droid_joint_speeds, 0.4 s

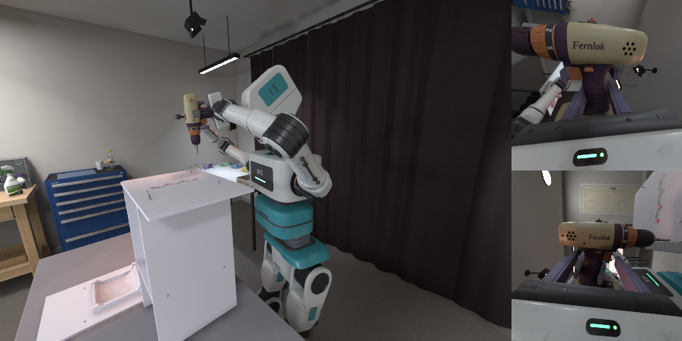R joints 134 74 -92 99 2 67 49, 326 -169 744, -3 100 0, -13 0 -99, 90. L joints 131 28 -85 106 5 13 53, 289 -176 761, -8 -99 7, 24 5 97, 47. Torso joints 399. Base. Camera 537 785 703, -41 -88 -22, -90 43 -3

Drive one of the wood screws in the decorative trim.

[-0.07, 0.11, 0.08, -0.43, -0.03, 0.54, 0.03, 0.30, 0.01, 0.01, 0.00, -0.01, 0.00, 0.02, 0.01, 0.71, 0.000, 0.000, 0.000, 0.000]
